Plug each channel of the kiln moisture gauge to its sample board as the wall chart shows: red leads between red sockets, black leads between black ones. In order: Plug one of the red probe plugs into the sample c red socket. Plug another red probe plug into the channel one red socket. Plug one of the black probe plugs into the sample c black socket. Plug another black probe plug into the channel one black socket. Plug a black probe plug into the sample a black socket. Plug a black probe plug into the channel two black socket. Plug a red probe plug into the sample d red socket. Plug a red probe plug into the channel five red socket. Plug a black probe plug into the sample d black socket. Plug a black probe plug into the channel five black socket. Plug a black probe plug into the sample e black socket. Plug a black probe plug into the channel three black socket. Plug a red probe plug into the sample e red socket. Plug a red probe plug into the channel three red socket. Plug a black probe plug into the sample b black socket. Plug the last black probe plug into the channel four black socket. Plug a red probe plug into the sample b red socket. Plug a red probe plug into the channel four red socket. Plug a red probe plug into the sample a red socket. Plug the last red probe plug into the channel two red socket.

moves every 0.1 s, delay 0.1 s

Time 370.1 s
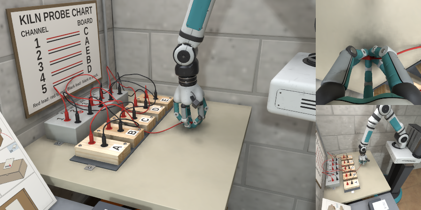C522 R525612490511599505432504573009t500488645i512495645m507511644r493510645l472491644e553456467

Rm490486489r510485488l519506492
Ri485504490m490488490r509485489
Ri485505490m491488490
hold
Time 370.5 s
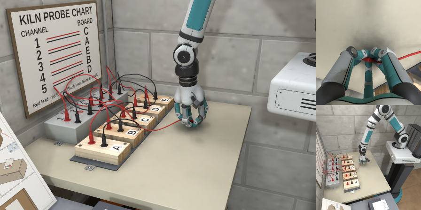C522 R526612490512599506432504573004t500490644i509497643m506507643r495509644l474492643e552456467

R500504499
R498500499499500503500
R496496498498499504500
R493488496497497505500
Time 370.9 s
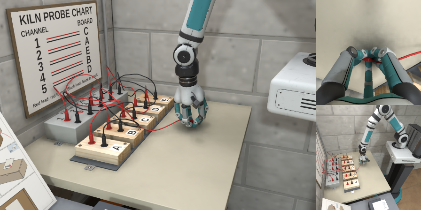C522 R525612490511599505432503573004t500490644i509497643m506508643r495509644l475492644e553455467

R489480494497494506500
R485475493496486506500t500508495i489504492m493491493r508489492l510503496
R482475492496478505500t500506496i492503494m495494495r506492494l506501498
R484484494497472504500t500507496i491503494m494493495l507502497
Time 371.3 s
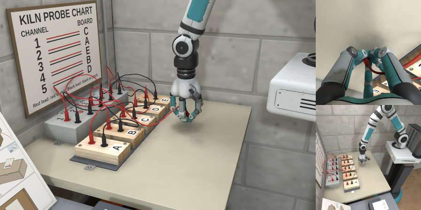C522 R519603487503600501421501561003t500490644i509497643m506507643r495508644l479494643e559449462

R489493497499467502500t500510494i488505492m492490493r508488491l511503494
R493498499500465500500t500511493i486505490m491488491r509487489l514504493
R494500499500464500500t500512493i485506490m491488490r510486489
R494501499499464500500m491488490l514504493
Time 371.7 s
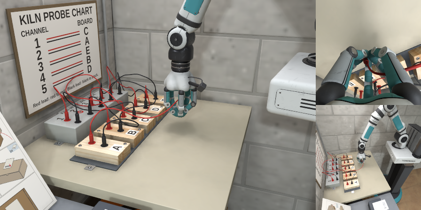C522 R514600485500600500403500523003t500490644i509497643m506507643r495508643l479493643e559449461

R494500499499464500500
R494500499500463501500
R494500499500463501500
R495500500500464500500
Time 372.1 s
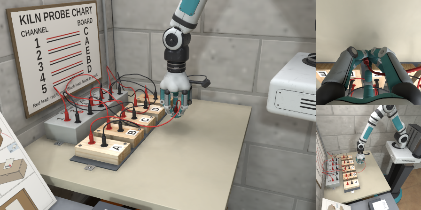C522 R510601485500600500408500461003t500490645i508497643m506507643r495507644l479494643e557450461

R495500500500464500500
R494500499500464500500
R494500499500464500500
R494500499500463500500
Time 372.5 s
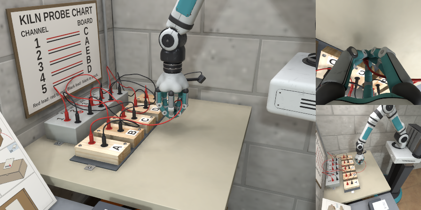C522 R508601484500600500436500423003t500490645i508497643m506507643r495507644l479494643e555451461

R493500499500465501500
R491502501500471501500
R490504503500478500500
R488504505500488500500
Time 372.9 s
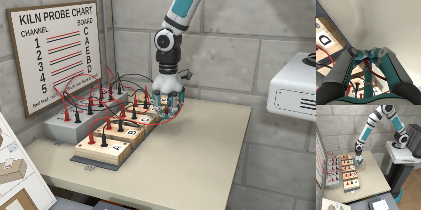C522 R504602484500600500482500402003t500490645i508497643m506507643r495508644l479494643e553453461

R488503505t500510494i487505492m492490492r508488491l511503494
R490501505t500508496i490504495m494493495r506491494l508502497
R491498504i490504494
R492495504r507490493l509503496
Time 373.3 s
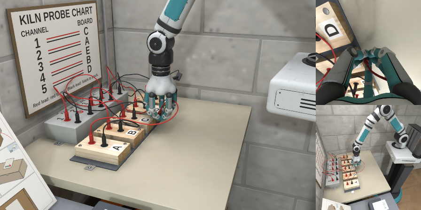C522 R498603486500600500493500400003t500490645i509497644m506507643r494508644l479493643e550456462

R493495503500499500500t500509495i489504493m494491494
R495496503
R496496502m493491494
R498493502t500510494i488504492m492490493r508489492l510503495
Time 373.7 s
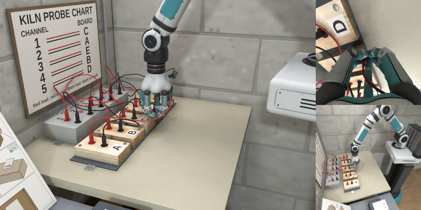C522 R495602487501600500494500400004t500490645i509497644m506508644r495508644l479494644e549457462

R499489501500501501500t500511493i486505490m491489491r509487490l512503493
R499481501500504501500t500513492i484506489m490487489r510485488l515504492
R498471500500508500500i483506489m490486489r511484488l515504492
R494458500500516499500t500509495i489504493m494491494r507490493l509503496
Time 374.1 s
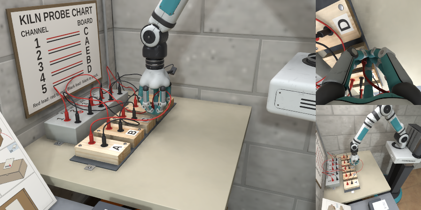C522 R494596488500600500489500401003t500490645i508497644m506507644r495508644l480494643e553453461

R490449500500524499500
R487447500499528499500t500511494i487505492m492489492r509488491l511503495
R484452499498530499500t500512493i485505490m490487490r510486489l514504493
R477467498498532499500t500514491i482506487m489486488r511484487l516505491
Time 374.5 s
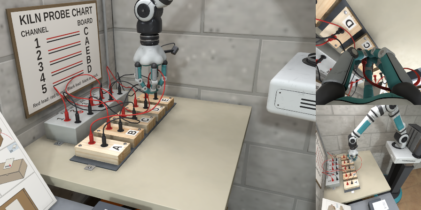C522 R490577488501600499460500408003t500490645i509497644m506507644r495508645l480494644e559447457

R471483498498533499500
R467494498498534499500
R465498497498534499500i483506488
R465499496498534500500
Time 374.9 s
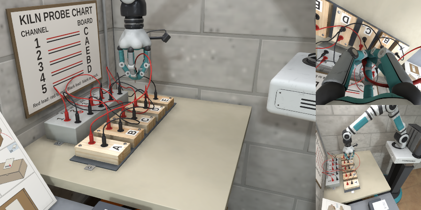C522 R477568487501600496421499439003t500490645i508497644m505507644r495507645l480494644e556450457

R466499496498534501500
R466499496498535501500
R466499496498535501500
R466500496499534501500
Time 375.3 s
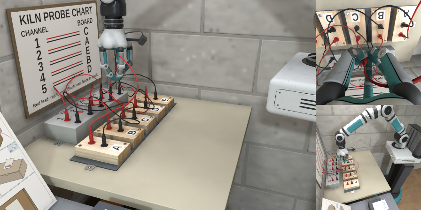C522 R459568484498600493400498494003t500490645i508497644m505507644r495507645l480494644e545460458

R465499497499534501500
R465499496498534502500
R466500496498534502500
R468503497499534502500
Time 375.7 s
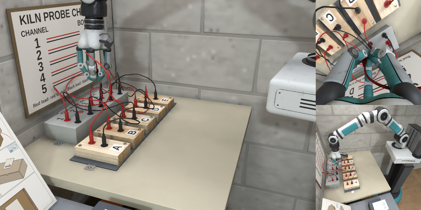C522 R445568483494600493408497538003t500490645i508497644m505507644r495507645l480494644e539467458

R470507498500533502500
R476517500500528502500
R483526502499522502500
R491530503500514502500
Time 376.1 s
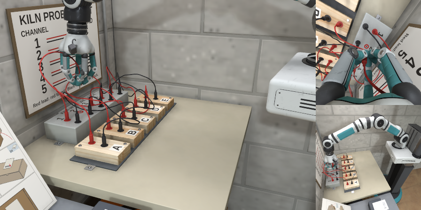C522 R431572482490599496436497577003t500490645i508497644m505507644r495507645l480494644e531478458

R498529503500506502500
R502523505500502501500t500512493i486505491m491489491r509487490l512504494
R504516509t500510494i488504492m493490492r508488491l510503495
R506508513m493491493r508489492l509503495
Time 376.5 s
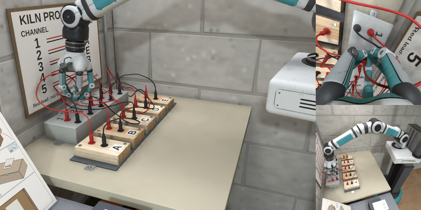C522 R428585483488599497447496585003t500490645i508497644m505507644r495507645l480494644e528485459

R506503515t500510494i488504492
R505500512
R504500508i488504493
R503499504
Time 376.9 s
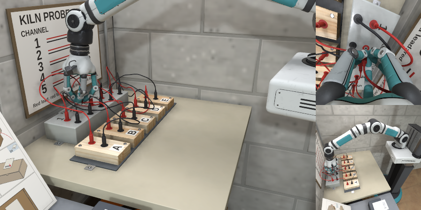C522 R430587489488599497447496585003t500490646i509497644m506507644r495508645l480494644e528487462

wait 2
Ri488504492
hold
R502498500
R503498500
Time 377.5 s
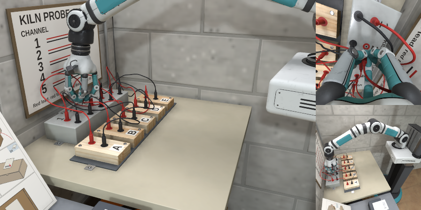C522 R430588490488599497447496585003t500490646i509497645m506507644r495508645l480494644e528486462

hold
hold
hold
R499499499500500498500
R497500497501500497500
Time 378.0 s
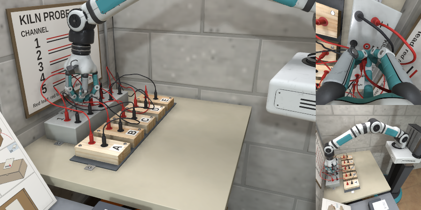C522 R431587490488599497447496585003t500490646i509497645m506507644r495508645l480494644e528487462

R495501496501500495500
R495501496501500495500
R497503497501500496500
R499504498
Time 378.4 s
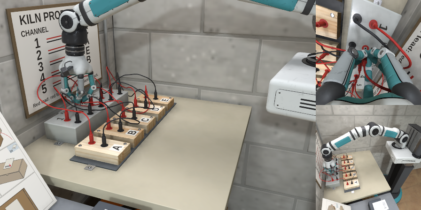C522 R428588488494600498447499585003t500490646i509497645m506507644r495508645l480494644e525494461

R501505499500500499500
R501505500
R501505500
R501503500
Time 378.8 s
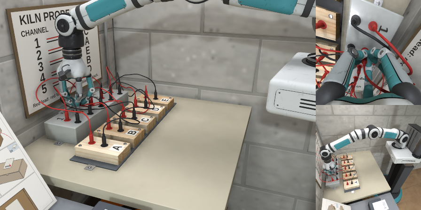C522 R428591488497600499447499585003t500490646i509497645m506507644r495508645l480494644e524499461

R502501500
hold
hold
hold
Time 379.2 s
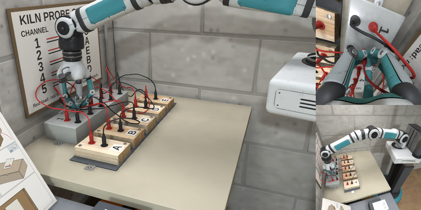C522 R428592488497600499447499585003t500490646i509497645m506507644r495508645l480494644e524499461

R502494500
R502488500
R501482500
R502479500
R502477500
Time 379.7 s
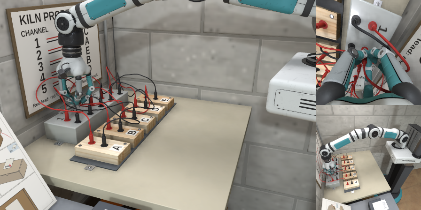C522 R428587488497600499447499585003t500490646i509497645m506507644r495508645l480494644e525495461

R502478502
R504484506
R506489510
R506494511
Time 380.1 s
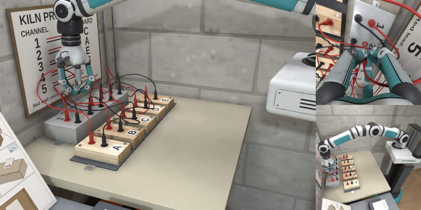C522 R428580489497600499447499585003t500490646i509497645m506507644r495508645l480494644e526492461

R505497509
hold
hold
R502499500
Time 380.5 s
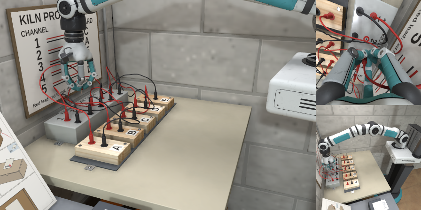C522 R430578492497600499447499585003t500490646i509497645m506507644r495508645l480494644e526492462

hold
hold
R502504501
R502510501
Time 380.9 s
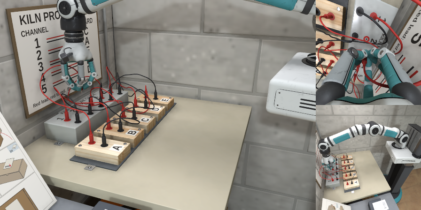C522 R430578492497600499447499585003t500490646i509497645m506507644r495508645l480494644e526492462

R502514501501500500500
R502515500
R502516500
R502516501
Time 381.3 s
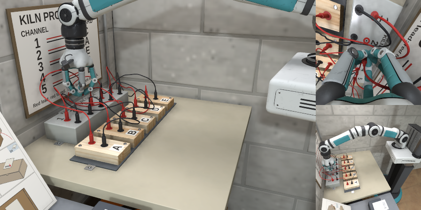C522 R430585493497600499447499585003t500490646i509497645m506507644r495508645l480494644e525495463

R502513499501500501500
R501509497
R499503494
R498501493
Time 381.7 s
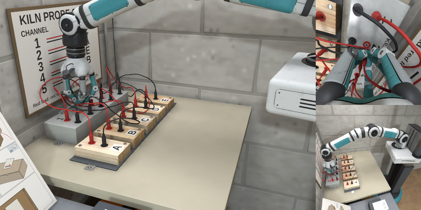C522 R430591492496600500447498585003t500490646i509497645m506507644r495508645l480494644e525496462

R498500493
R499501493
R500501494
R501501496
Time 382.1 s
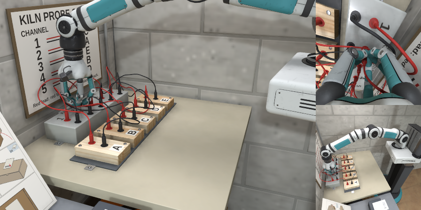C522 R428592489496600500447498585003t500490646i509497645m506507644r495508645l480494644e524498461

R501500498
hold
hold
hold
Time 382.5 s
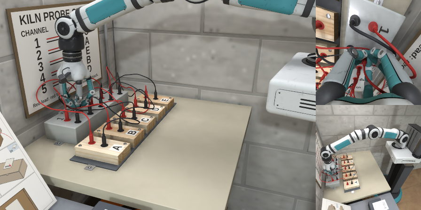C522 R428592488496600500447498585003t500490646i509497645m506507644r495508645l480494644e524498460

R502499500499500500500t500515490i481506486m489485487r512483486l517505491
R502501501498500500500t500518488i477508482m486481483r515480482l521506487
R502503501497500501500r515479481l521507487
R502503500
R502503500
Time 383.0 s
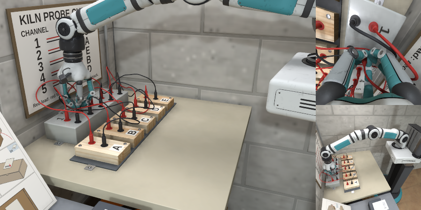C522 R428593488496600498447500585002t500491645i508497644m505507644r495507645l480494643e524499461

R502504500
R502505500t500520486i476508480m485480481r515478479l522507486
R502506499t500522484i473509477m483478478r517476476l525508483
R502507499t500524482i470510473m482475474r519473472l528509480
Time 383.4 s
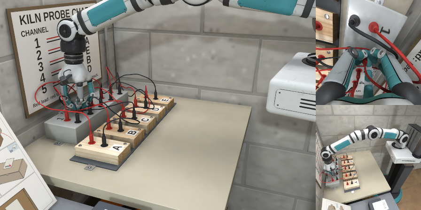C522 R428595488495600497447500585002t500491645i508497644m505507644r495507644l481494643e524500461

R502507499t500525480i469511471m481474472r520472470l530509478
R502506499r519472470l529508479
hold
hold
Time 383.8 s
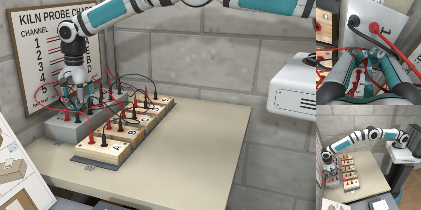C522 R428596488495600497447500585001t500491645i507497644m505507644r496507644l481495642e523501461

R501501500
R501498501t500524481i470510472r519473471
Rt500516488i479507482m486482482r513480481l523506487
Rt500500497i498501496m498498496r502497495l509502498
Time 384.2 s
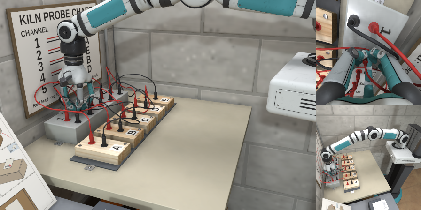C522 R428596488496600497447500585001t500491645i507497644m505507644r496507644l481495642e524501462

Rt500488501i512497502m507510502r492509501l499499503
Rt500488501i513497503m507511503r492511502l498499503
Rt500491502r493509503l498499503
Rm503505502
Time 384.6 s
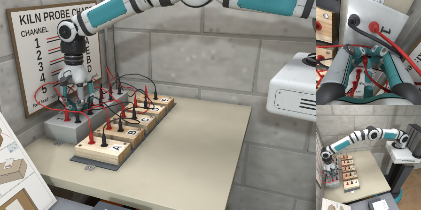C522 R428595488496600497447500585019t500481645i516495645m510513645r490513644l479493646e524501462

R502498500
Ri502499501
R504496500501500499500
R505493501502500498500
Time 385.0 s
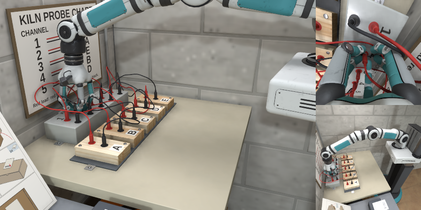C522 R428595488495600497447500585028t500478647i521493646m513517646r487518646l478493647e524500461

R506491501502500497500
R506492502501500497500l500500499
R504495502
R503498501
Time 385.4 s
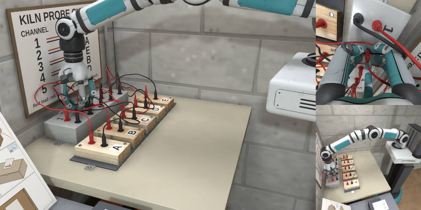C522 R430592489500600500447500585029t500477647i521493647m513518646r487518646l478493647e524499461

hold
Rt500502500i498501500m499499500r501499500l501500500
Rt500505500i495502500m497496500r503496500l504501500
Rt500505500i494502500
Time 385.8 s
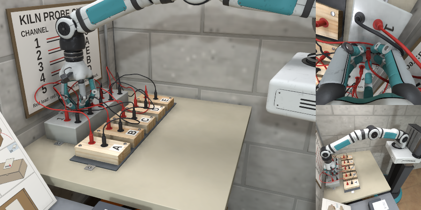C522 R430592489500600500447500585027t500479647i521493647m513518647r487518647l479493646e524499461

Rt500505500i494502500m497496500r503496500l505502500
Rt500505500i494502499m497496500r503496500l505502500
Rt500505500i494502499m497496500r503496500l505502500
Rt500505500i494502500m497496500r503496500l505502500
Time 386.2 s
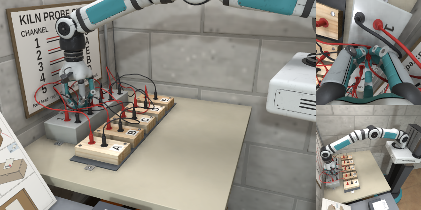C522 R430592489500600500447500585014t500486647i513496647m509512647r491512647l485495647e524499461

Rt500505500i495502500m497495500r503495500l505502500
Rt500502500i499500500m497495500r502497500l505502500
Rt500503498i496501498m498497498r502497498l503501498
Rt500514492i480506488m489484488r511484488l518506488
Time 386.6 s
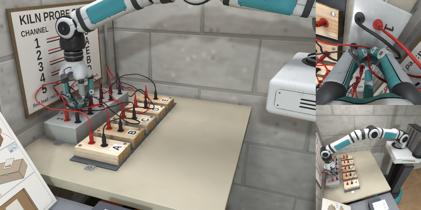C522 R430592489500600500447500585009t500488648i512496648m507510648r492511648l488496648e524499461

Rt500524484i467511475m481474475r519473475l531510475
Rt500530477i461513463m477468464r524467464l538512465
R502498500t500529478m477468465r524468465
Ri462512464l537511466
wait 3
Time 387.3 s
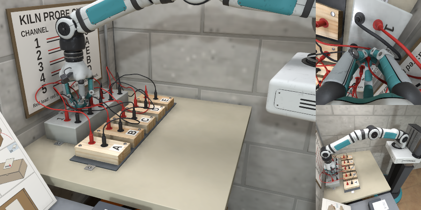C522 R430593489500600500447500585005t500490646i509497647m506509647r493510647l489497646e524499461

hold
hold
R502497500
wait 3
R502499501
R502500501
